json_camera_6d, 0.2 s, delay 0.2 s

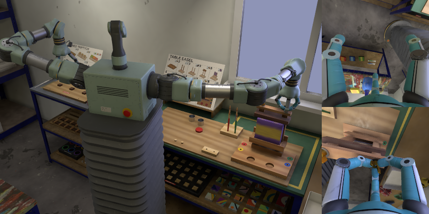R 619 19 1561, 4 85 52, 64 38 -67, 10, tips 0 -14 132, 13 7 132, -10 6 131. L -541 -215 1777, 3 87 50, 98 -11 13, 142, tips 0 82 147, 71 -41 147, -71 -41 147. Base. Camera 1131, -3 -86 -50
{"right": {"position": [0.619, 0.019, 1.561], "rotation": [0.765, -0.361, 0.534, 0.643, 0.377, -0.666], "gripper": 0.010, "thumb": [0.000, -0.014, 0.132], "index": [0.013, 0.007, 0.132], "middle": [-0.010, 0.006, 0.131]}, "left": {"position": [-0.541, -0.215, 1.777], "rotation": [-0.170, -0.489, 0.856, 0.985, -0.113, 0.131], "gripper": 0.142, "thumb": [0.000, 0.082, 0.147], "index": [0.071, -0.041, 0.147], "middle": [-0.071, -0.041, 0.147]}, "base": [0.000, 0.000, 0.000]}

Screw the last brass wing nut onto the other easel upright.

{"right": {"position": [0.619, 0.018, 1.562], "rotation": [0.966, 0.081, -0.245, -0.251, 0.507, -0.825], "gripper": 0.000, "thumb": [0.000, -0.007, 0.127], "index": [0.002, 0.000, 0.124], "middle": [-0.004, 0.002, 0.127]}, "left": {"position": [-0.541, -0.215, 1.777], "rotation": [-0.170, -0.488, 0.856, 0.985, -0.114, 0.131], "gripper": 0.142, "thumb": [0.000, 0.082, 0.147], "index": [0.071, -0.041, 0.147], "middle": [-0.071, -0.041, 0.147]}, "base": [0.000, 0.000, 0.000]}
